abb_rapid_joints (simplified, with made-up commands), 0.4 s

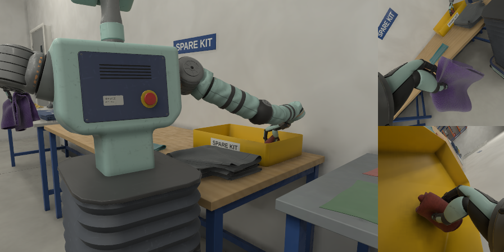R joints -23 56 61 48 123 -96 -61, 126 -769 54, 12 -10 -99, 98 18 10, 15, tips 12 22 104, 18 50 105, 3 50 105. L joints 88 77 -70 90 153 -83 -30, 506 244 282, 0 0 -100, -14 99 0, 7, tips 11 -35 104, 19 -56 105, 2 -52 111. Torso joints 251. Base. Camera -745 250 349, 83 -53 -16, -54 -84 0
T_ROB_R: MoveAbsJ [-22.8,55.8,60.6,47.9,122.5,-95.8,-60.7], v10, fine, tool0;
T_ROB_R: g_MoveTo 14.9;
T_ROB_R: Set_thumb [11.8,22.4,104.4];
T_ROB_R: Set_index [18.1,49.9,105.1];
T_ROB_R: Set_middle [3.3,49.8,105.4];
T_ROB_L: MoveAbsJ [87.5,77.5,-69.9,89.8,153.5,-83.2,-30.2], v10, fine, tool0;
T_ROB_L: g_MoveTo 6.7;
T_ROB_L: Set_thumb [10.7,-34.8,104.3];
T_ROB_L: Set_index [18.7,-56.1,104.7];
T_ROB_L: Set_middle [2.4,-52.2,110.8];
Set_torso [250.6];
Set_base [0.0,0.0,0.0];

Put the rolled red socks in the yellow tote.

T_ROB_R: MoveAbsJ [-23.5,56.5,58.7,47.7,118.8,-94.2,-60.3], v50, fine, tool0;
T_ROB_R: g_MoveTo 0.4;
T_ROB_R: Set_thumb [13.7,36.0,100.8];
T_ROB_R: Set_index [17.3,42.3,102.5];
T_ROB_R: Set_middle [3.8,44.7,103.4];
T_ROB_L: MoveAbsJ [87.5,77.6,-69.9,89.9,153.4,-83.1,-30.1], v10, fine, tool0;
T_ROB_L: g_MoveTo 0.0;
T_ROB_L: Set_thumb [16.9,-67.8,85.3];
T_ROB_L: Set_index [16.8,-40.6,98.7];
T_ROB_L: Set_middle [4.6,-27.0,97.4];
Set_base [-0.1,-0.2,0.0];
